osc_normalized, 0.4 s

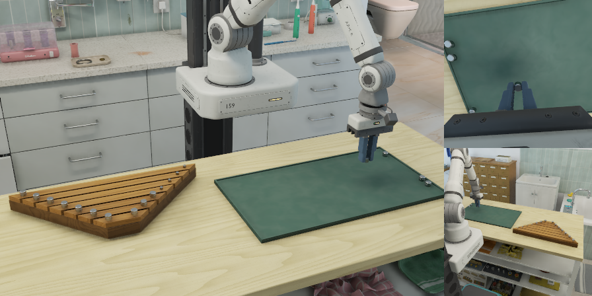R 567 189 79, 0 0 -100, -1 -100 0, 14. Base. Camera 1626 -635 746, -83 32 -45, 36 93 1

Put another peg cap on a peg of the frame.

[-0.093, -0.607, 0.055, 0.000, 0.000, 0.000, 1.00, 0.000, 0.000, 0.000]
